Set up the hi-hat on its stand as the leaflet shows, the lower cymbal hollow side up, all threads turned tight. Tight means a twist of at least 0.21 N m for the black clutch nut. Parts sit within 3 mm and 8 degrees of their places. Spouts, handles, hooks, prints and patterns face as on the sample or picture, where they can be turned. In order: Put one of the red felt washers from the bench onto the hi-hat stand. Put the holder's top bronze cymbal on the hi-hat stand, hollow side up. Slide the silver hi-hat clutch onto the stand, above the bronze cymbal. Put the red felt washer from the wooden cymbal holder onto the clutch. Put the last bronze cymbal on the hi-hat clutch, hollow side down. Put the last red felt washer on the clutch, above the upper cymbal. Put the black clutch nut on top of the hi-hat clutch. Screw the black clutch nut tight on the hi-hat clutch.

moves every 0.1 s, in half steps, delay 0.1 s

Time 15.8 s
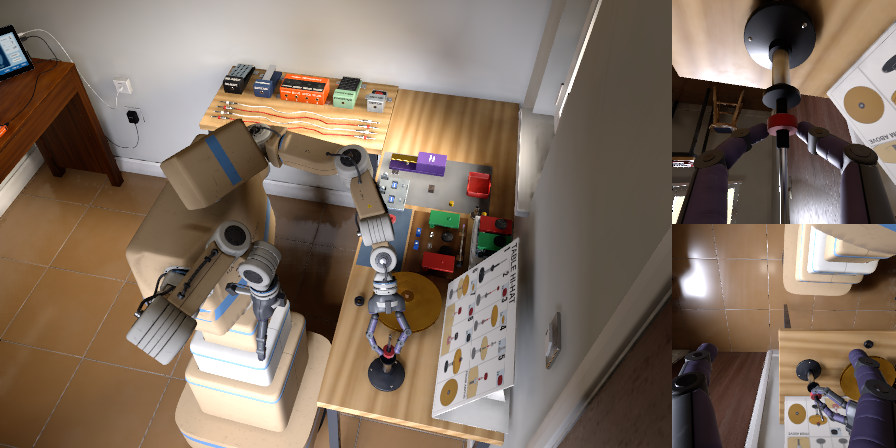C550 R459784413500600500525500597126t500426646i500574647e420719375 L527836425506575434600500509025t500520646i500478647e505770523

L499520503
hold
L497500504
hold
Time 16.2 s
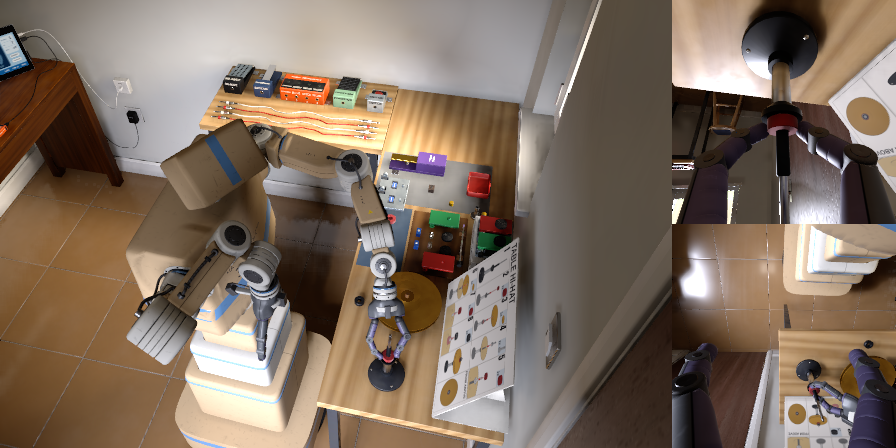C550 R459784413500600500525500597126t500426646i500574647e420719375 L527839425506575434600500509025t500520646i500478647e505772523

hold
Lt500498499i500503499
Lt500499500i500501500
Lt500502500i500498500
Lt500504500i500496500
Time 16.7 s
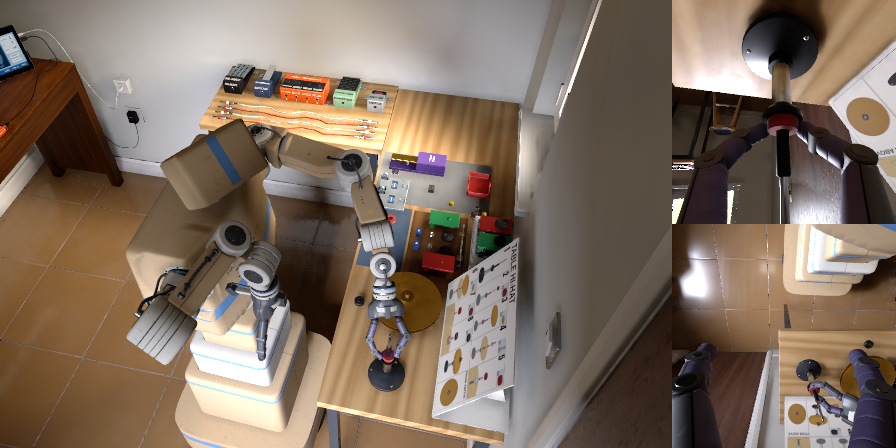C550 R459784413500600500525500597126t500426646i500574647e420719375 L527839425506575434600500509026t500520646i500478647e505772523

Lt500508500i500493500
L498496501t500510500i500491500
Li500494500
Lt500504500i500497500
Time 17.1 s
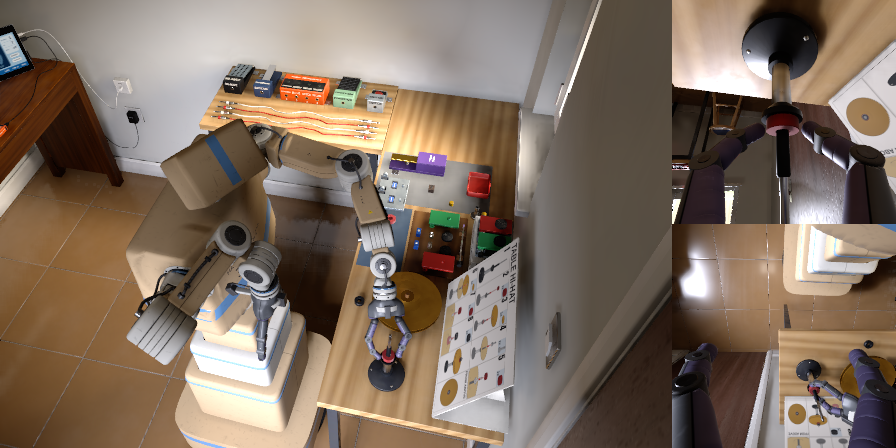C550 R459784413500600500525500597126t500426646i500574647e420719375 L527839424506575434600500509044t500530646i500469647e505772522

hold
hold
L497494508
L497484521e506482517
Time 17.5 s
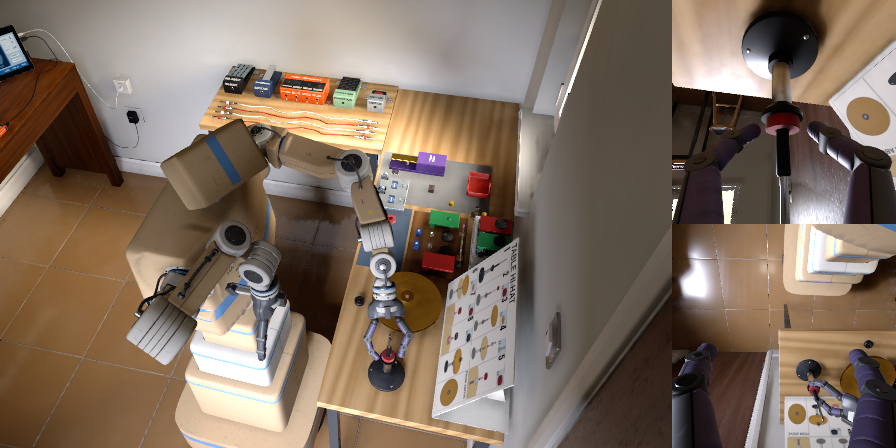C550 R459784413500600500525500597126t500426646i500574647e420719375 L527838425506575434600500509046t500531646i500469647e505772523

L496474538t500492500i500509500
L495468554499498503500t500488500i500512500
L494472565499492507500t500491500i500509500
L498482579498478519500t500496499i500507498
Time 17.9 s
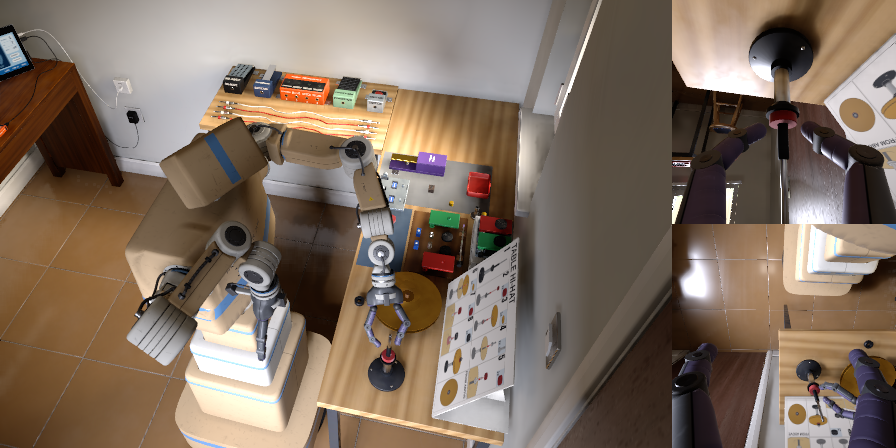C550 R459784413500600501526499597126t500426646i500574647e420719374 L526833435507575434599502512027t500522646i500478647e509767534

L499496591496466529500t500499500i500501500
L504506600496460533500t500496499i500506499
L506510604496456538500t500501500i500499500
L509510607495454540500t500497499i500505499e499518600
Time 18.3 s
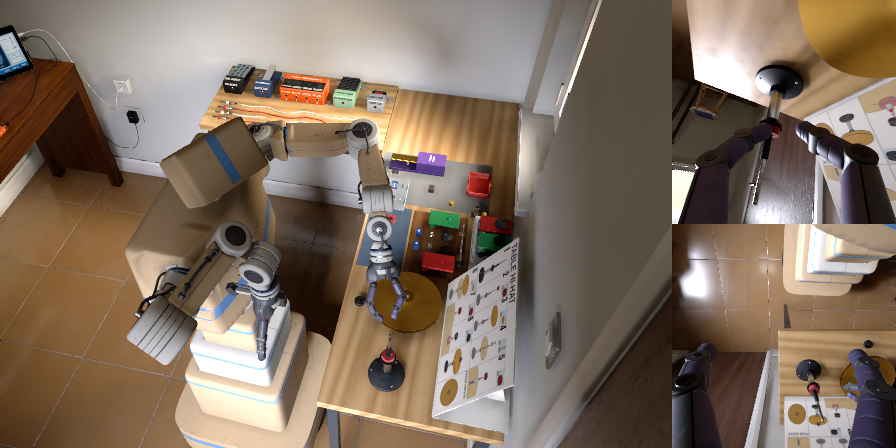C550 R459784413500600501526499597126t500426646i500574647e420719374 L527834455509574434589524539020t500519645i500482646e512770555

L511512606496456538500t500500501i500501500e492516595
L514512604496456538500t500496499i500506499e484518592
L515514606494452538500t500497499e479520590
L516520603492452539500t500500501i500498501e473520586
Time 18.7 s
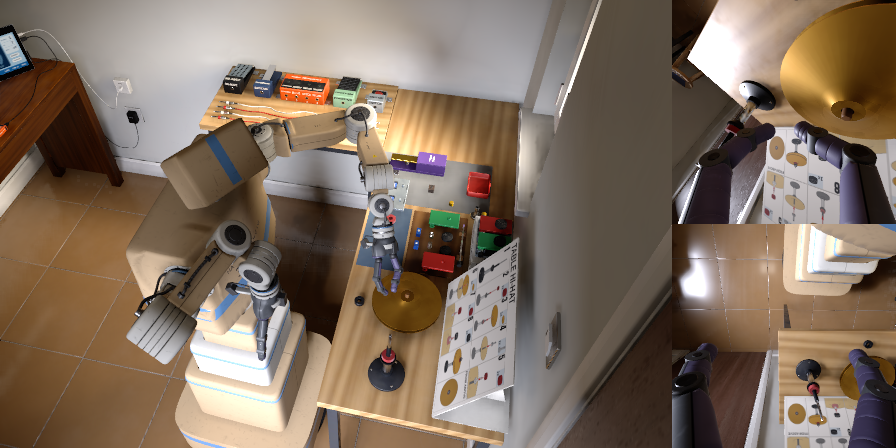C550 R459784413500600500525500597126t500426646i500574647e420719374 L531837477511574434561548563015t500517645i500486645e509774576

L517526600493452541500t500502501
L517530596493450541500
L517536592493450541500
L514542580494452538500
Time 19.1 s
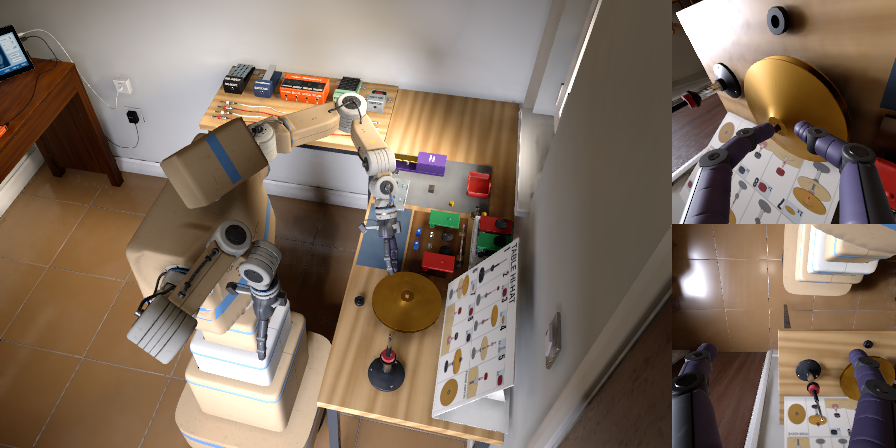C550 R459784413500600500525500597126t500426646i500574647e420719374 L535844498513574434518564575020t500519646i500482647e502779592

L511544568494456534500
L507536548494468525500
L504524527497480517500
L501510511500490509500
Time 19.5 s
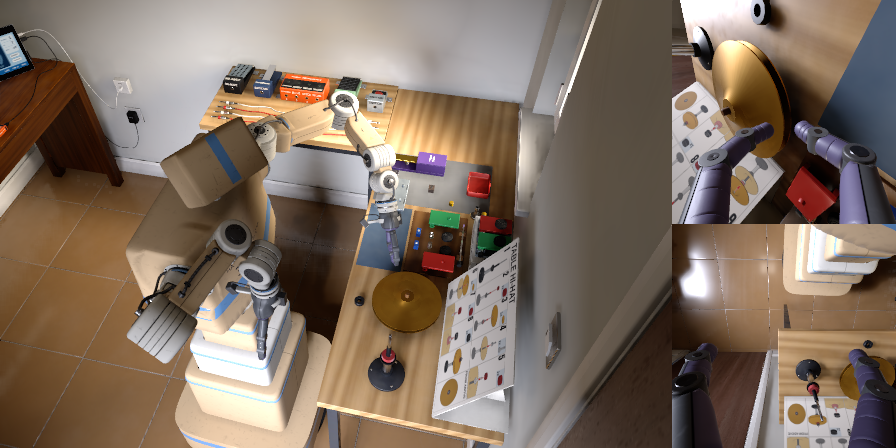C550 R459784414500600500525500597126t500426646i500574647e420719374 L537852509514575435485567573020t500519646i500482647e497783598

hold
L497498499
L497498499499500498500
hold
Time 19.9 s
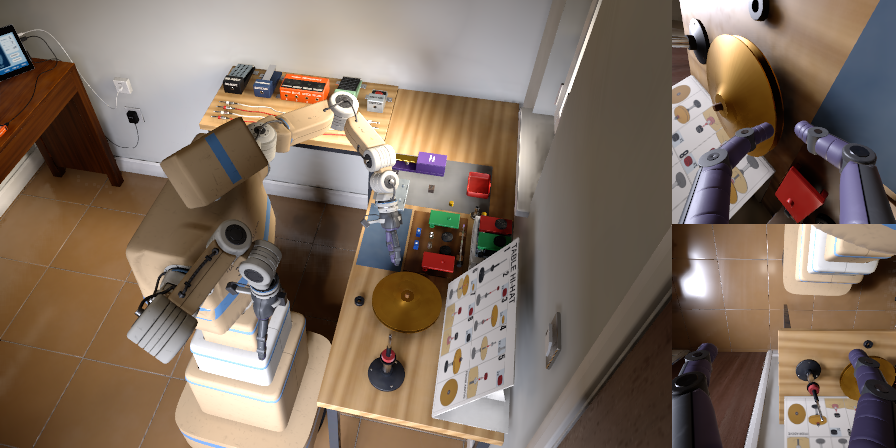C550 R459784413500600500525500597126t500426646i500574647e420719374 L537852509514575435484567573020t500519646i500482647e497783598

hold
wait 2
L498496496
hold
L498496496
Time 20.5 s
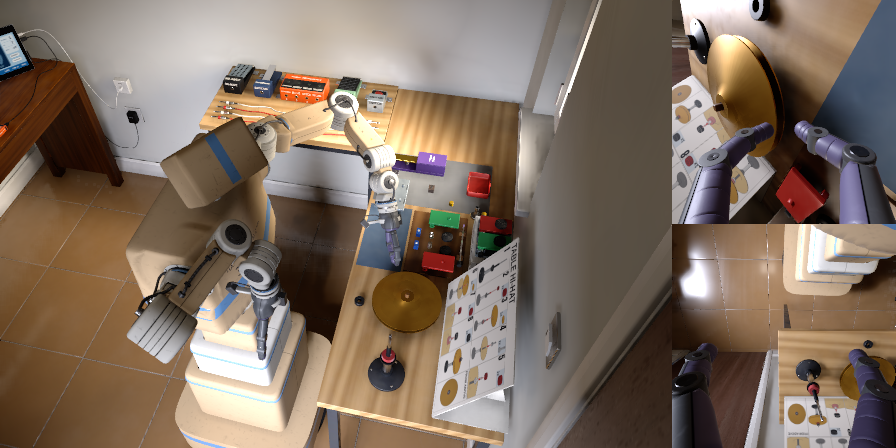C550 R459784414500600500525500597126t500426646i500574647e420719374 L537852508514574435485567573020t500519646i500482647e497784598

hold
hold
hold
L501506484
L505514469
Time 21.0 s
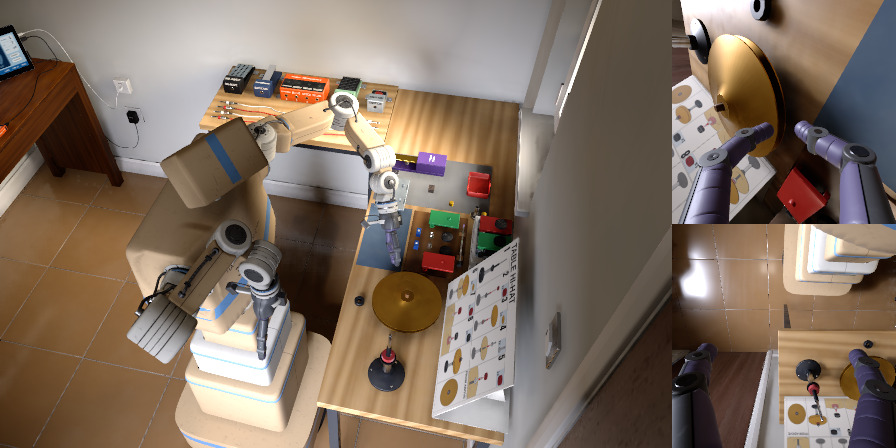C550 R459784414500600500525500597126t500426646i500574647e420719374 L537853507514574435485567573020t500519646i500482647e498784597

L505514464
L503508470500500500500
L502502477497500499500
L501496484493500499500
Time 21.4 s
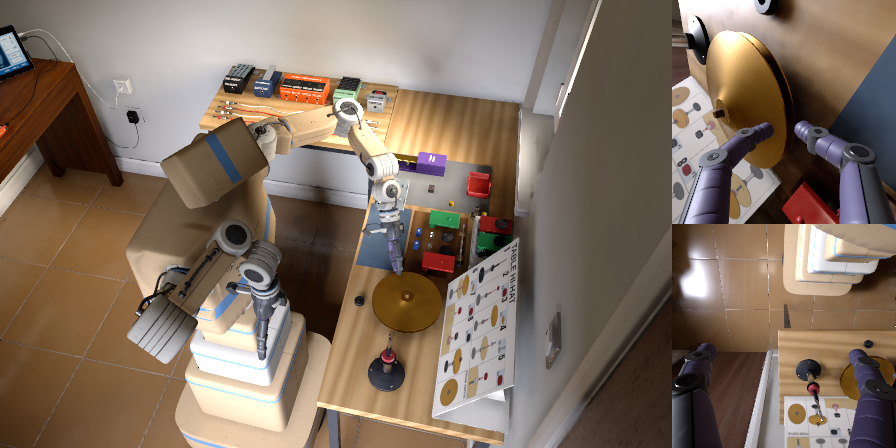C550 R459784413500600500525500597126t500426646i500574647e420719374 L538855501514574434485567573020t500519646i500482647e501786592

L499492494483500497500
L496492502472500493500
L497492504465500492500t500499500
L497490504463500491500e472526529
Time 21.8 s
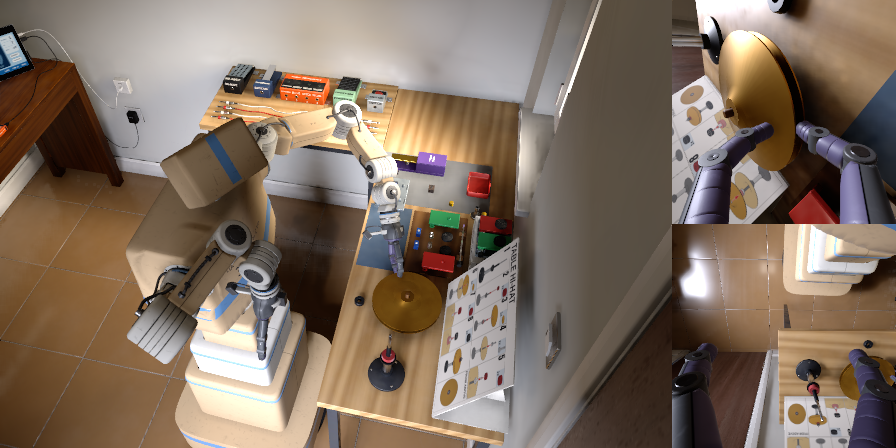C550 R459784413500600500525500597126t500426646i500574647e420719374 L539854500516564424487577562022t500521647i500482647e496791597

L497490504464500491500t500496499
L496490502464500491500t500494499
L497490499463500491500t500493498
L498490496463500491500t500492498
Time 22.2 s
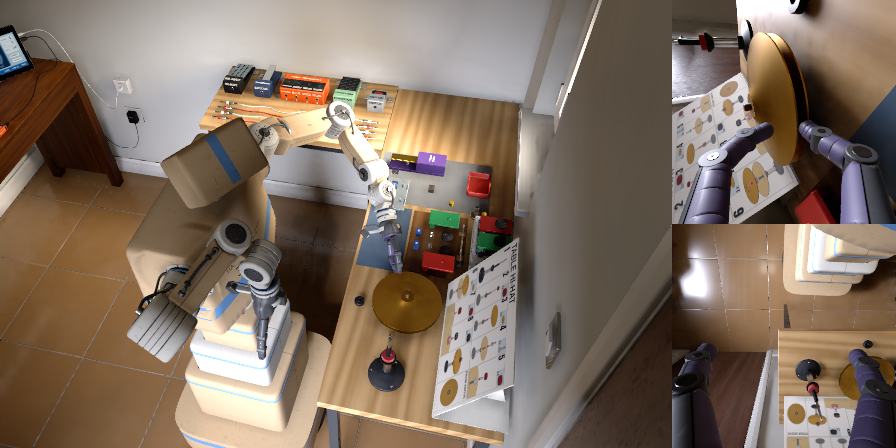C550 R459784414500600500525500597126t500426646i500574647e420719374 L538853501519542411491591541025t500524647i500482647e491797601

L499490494464500491500t500490497
L498490487467500491500t500489497
L500490478475500494500t500489497
L502488468482500495500t500496499i500505500
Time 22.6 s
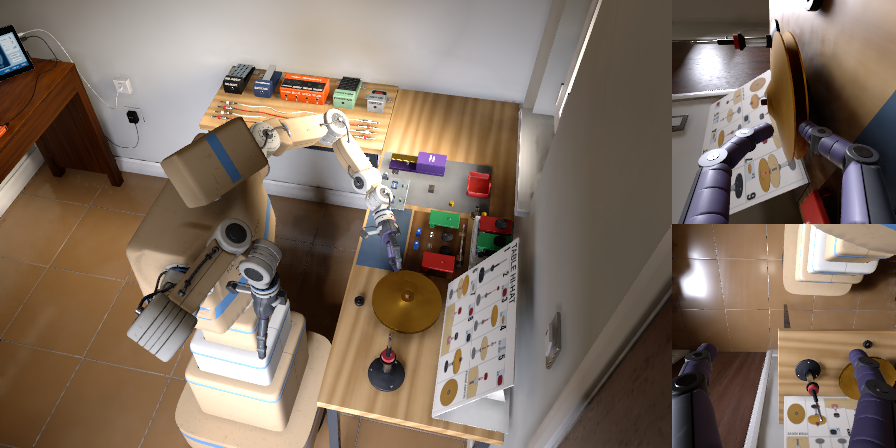C550 R459784414500600500525500597126t500426646i500574647e420719374 L539853503521520404496598519023t500521646i500482647e488804601

L501486466t500499500
Lt500501501i500505500
L500486467493502499500t500502501i500505500
L498486468t500501501i500505500
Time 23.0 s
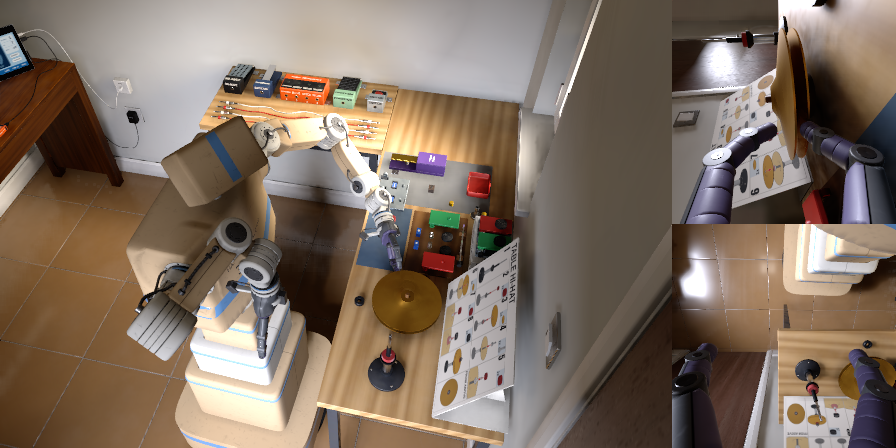C550 R459784414500600500525500597126t500426646i500574647e420720374 L539853502522518404497598517025t500529646i500487647e488805600

Lt500499500i500505500
Lt500498499i500505500
Lt500498499i500505500
Lt500493499i500505498
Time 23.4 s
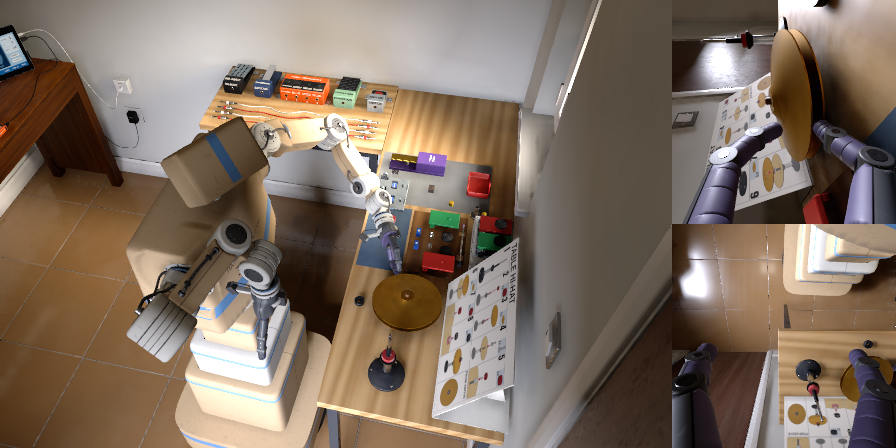C550 R459784414500600500526500597126t500426646i500574647e420720374 L539853501521517404496598517031t500540646i500492647e488805599

Lt500480497i500518490
Lt500466492i500531478
Lt500459487i500535471
Li500522481
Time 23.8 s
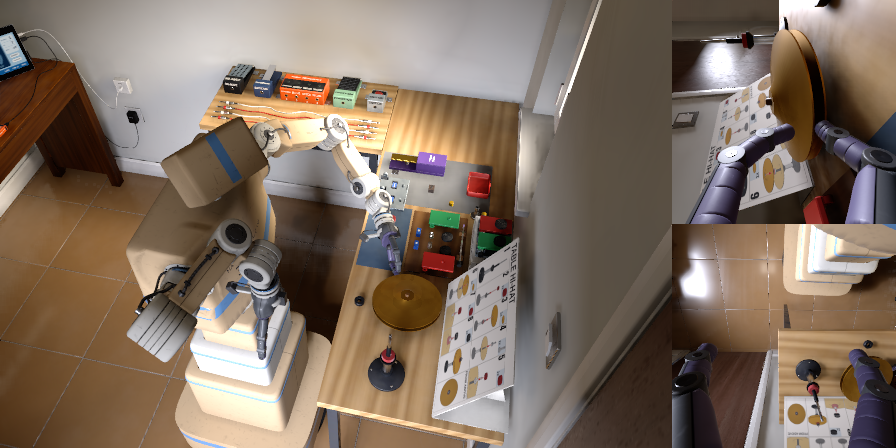C550 R459784414500600500525500597126t500426646i500574647e420719374 L539853502522518404496598517000t500530644i500515634e488805600

Lt500475491i500511492
hold
hold
hold
